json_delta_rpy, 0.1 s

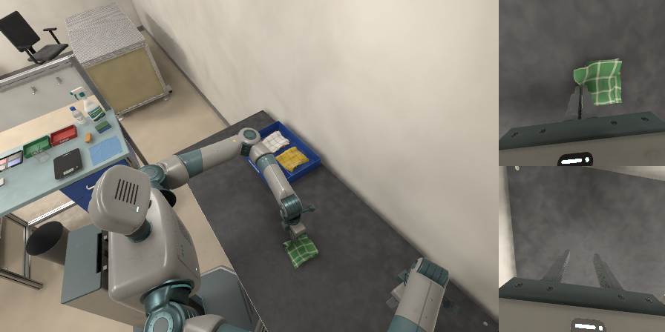R 725 -358 139, 0 0 -100, -98 -18 0, 59. L 526 12 29, 2 -9 -100, 9 -99 9, 4. Base. Camera 308 -420 1150, 12 63 -77, 93 -35 -13

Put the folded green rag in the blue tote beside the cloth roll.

{"left": {"position": {"x": 0.2, "y": -1.9, "z": 4.5}, "rotation": {"roll": 0.4, "pitch": 0.2, "yaw": 0.0}, "grip": 0.05}}
